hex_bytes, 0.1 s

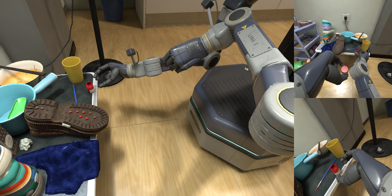R -186 487 572, -77 45 -45, -50 0 86, 45, tips 15 17 124, 24 77 125, 6 77 125, -10 40 66, -22 39 60. L 82 344 509, -37 81 46, 82 5 57, 10, tips 15 -30 124, 15 -65 125, 6 -45 63, -10 -43 56, -22 -42 51. Camera 794, 2 71 70, 100 -3 0

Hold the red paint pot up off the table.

800800800800800800863800800800800800800800800800800800800800800800800800800800800800FFF800800800800800800800800800800800800800800800
